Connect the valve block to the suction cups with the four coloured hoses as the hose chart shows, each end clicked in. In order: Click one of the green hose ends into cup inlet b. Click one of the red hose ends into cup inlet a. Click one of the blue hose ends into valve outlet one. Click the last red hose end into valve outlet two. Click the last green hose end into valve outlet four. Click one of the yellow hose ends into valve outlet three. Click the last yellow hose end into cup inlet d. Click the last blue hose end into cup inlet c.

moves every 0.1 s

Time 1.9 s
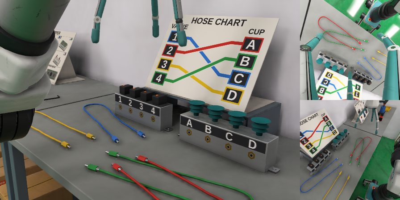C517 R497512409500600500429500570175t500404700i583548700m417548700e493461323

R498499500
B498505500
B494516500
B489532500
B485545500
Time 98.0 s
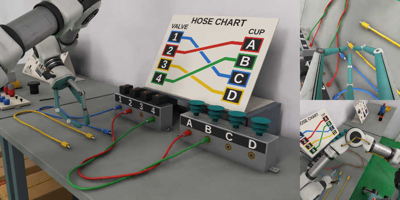C517 R447587488550575457443566550018t500485699i514508699m486507699e453495450

hold
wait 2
R499504500
R499510500
R499517500
R499520500
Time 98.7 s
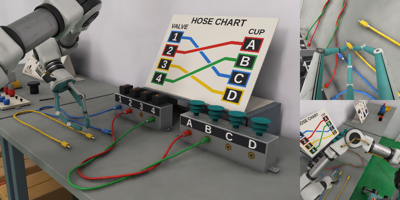C517 R447590488549576457443566550018t500485699i514508699m486507699e454496451

R499518499
R499513500
hold
R498503500
hold
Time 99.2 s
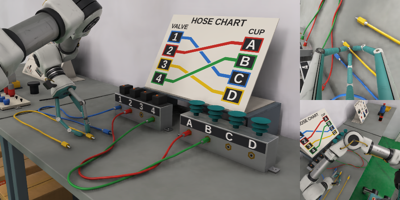C517 R447595488550575457443566550018t500485699i514508699m486507699e454499452

hold
Ri500500501
hold
Ri500501501m501501501
hold
Rt500505500i495498500m504499500
R499501499m505498500
Rt500505500i495498500
R499501499t500505500i495498500m504498500
R499501500t500505500i496498500m504498500
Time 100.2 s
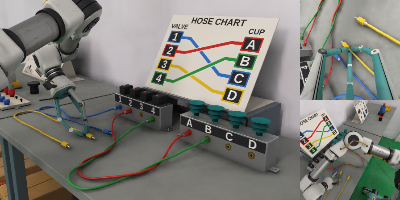C517 R447596488550576457443566550006t500491699i508504700m491504699e454499452

Rt500505500i495498500m505498500
Rt500505500i494498500
Rt500506500m506498500
Rt500507499i497500499m503500499
Rt500511496i487494495m512495495
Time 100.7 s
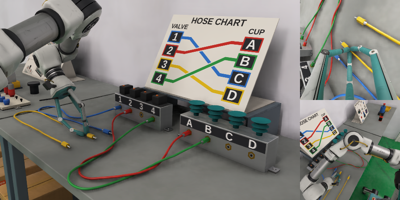C517 R447596488550575457443566550003t500494701i507503701m492503701e453500452

R500501499t500526488i468483483m531484484
Rt500539479i452474469m547475470
Rt500542476i449471464m551472465
hold
hold
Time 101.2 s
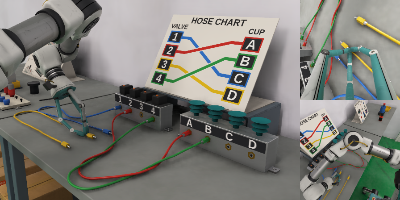C517 R447596488550575457443566550000t500497699i506502700m494502700e454500452

R499493500
R499485500
R499476500
R499471499
R499472499
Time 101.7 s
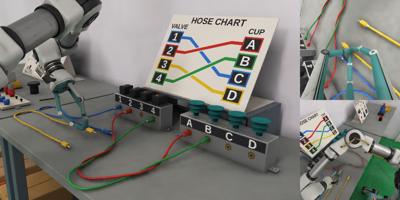C517 R447589488549576457443565550000t500499698i506503700m494503700e454496451

R500475499
R499483500t500537479
hold
hold
hold
hold
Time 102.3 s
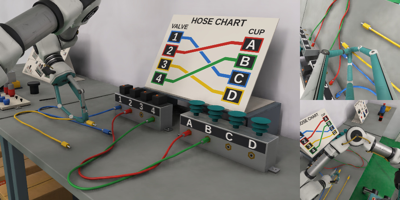C517 R447584488549576457443565550000t500499698i506503700m494503700e454493449

R503498501500494500500
R508497502500487500500
R513497502500478500500
R517497503500471500500
R520498503500467500500
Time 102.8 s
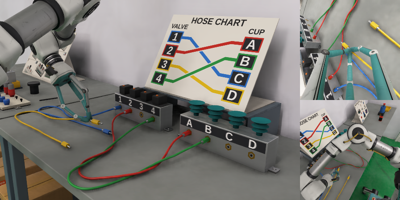C517 R451584490556576467435565538000t500499698i506503700m494503700e455490447

R522499504500466500500
R523499504500465501500
R524500504500465501500
R524500504500465501500
R525501504500465500500
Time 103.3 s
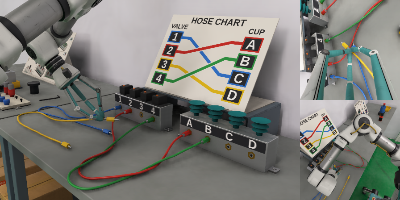C517 R460584493564576493424565508000t500500697i506503700m494502700e463483436

R525502505500465500500e529490463
R525503505500465500500
R525504505500465500500
R525504505500465501500
R524504505500465501500
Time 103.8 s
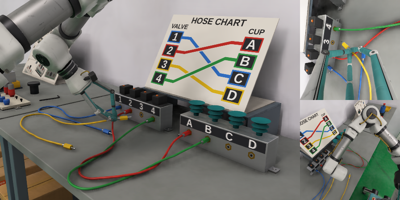C517 R472586497559577526430564469000t500500697i505504700m494502700e475480421

R521505505500466501500e535507450
R517505504500469500500e530509455
R513504503500474500500e523508462
R507502502500483500500
hold
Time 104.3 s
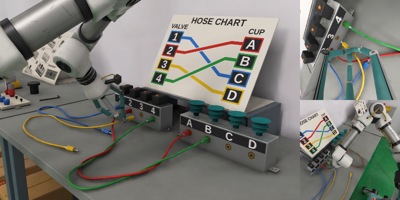C517 R478588500545577545446563445000t500500697i505504700m494502700e486483404

R500499501
hold
hold
hold
hold
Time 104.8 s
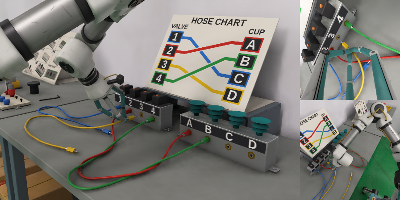C517 R478588501542577547448563442000t500500697i505504700m494502700e487483403

hold
hold
hold
R502499504501501499500
R506499508501503499500
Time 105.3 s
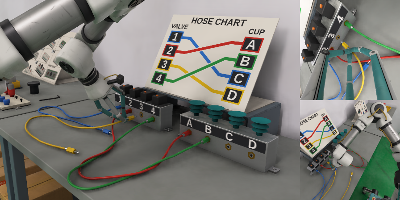C517 R478588501543577547448564443000t500500697i505504700m494502700e487483403

R507499510501504499500
R506499509501504499500
R503499505501503499500
hold
hold
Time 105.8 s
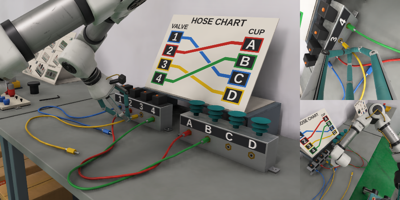C517 R481588504546576546446565446000t500500697i505504700m494502700e486484406

hold
hold
hold
hold
R500498501
R502498503
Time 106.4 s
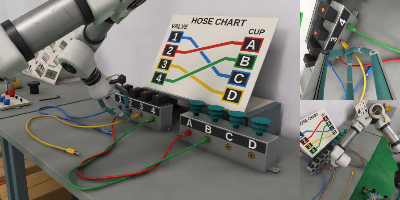C517 R481588504546576546446565446000t500500697i505504700m494502700e486484406

R503498504
R504499505
R505499506
R506498506
R508497507
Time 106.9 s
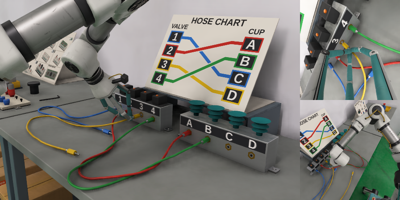C517 R483588505546576546446565446000t500501697i505504700m494502700e487485406

R509497508t500535481
R509498509
R509498509e501502501
R509497509
R510497509
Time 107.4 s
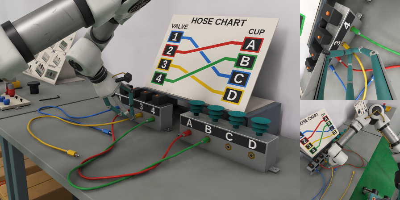C517 R485587507545577546446564446000t500503696i505506700m494504700e487485406

R510498509
R511498509
R511498509
R509498508
Rm550470465
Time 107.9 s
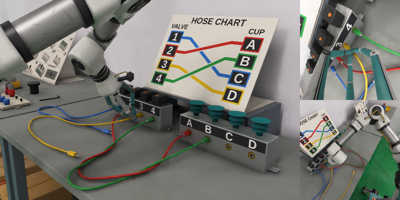C517 R486587508545577546446564445001t500504696i505507700m493505700e487486407

hold
hold
R505498505
R503499503
R499499499
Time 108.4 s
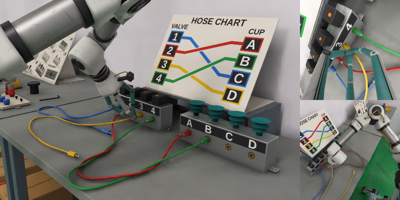C517 R486587508545577546446564445002t500504696i505508700m493505700e487486406

R496500497
R495500496
R495500496i450467463
R496499497
hold
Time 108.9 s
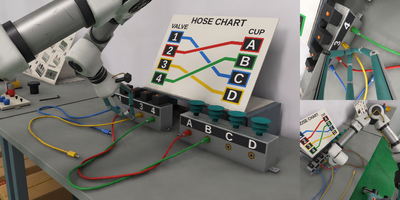C517 R485588507546576546446565446000t500503696i505506701m493504700e487486406

R497499499
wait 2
Rt500528485i454470468m546474470
Rt500511494i474482484m527485485
Rt500490502i499496496m503499497
Rt500482504i508502499m494505500
Rt500482504i509504499m493507500
